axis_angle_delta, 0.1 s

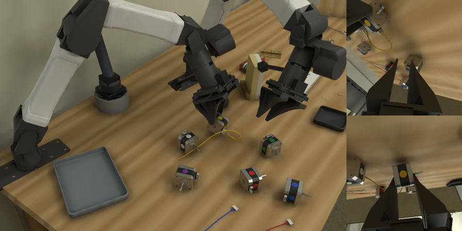R 297 124 49, 55 12 -83, -22 98 -1, 35. L 402 194 78, 2 -57 -82, 58 68 -46, 26. Camera 792 -503 651, -58 55 -60, 69 72 0

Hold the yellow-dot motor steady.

right position: -0.2 0.0 -0.7; rotation: 0.05 -0.46 -0.89 12.8; gripper: 2.5
left position: 1.0 0.4 0.5; rotation: 0.11 0.37 0.92 12.6
